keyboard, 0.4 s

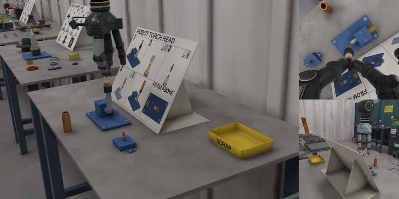R -154 293 1145, 0 100 0, 20 0 98, 3, tips 0 -14 175, 30 94 176, 0 13 178, -30 95 176. Camera 486, -2 34 94, 100 5 0

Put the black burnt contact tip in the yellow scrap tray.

> d10 r23 s10 i1 e6 l2 x3
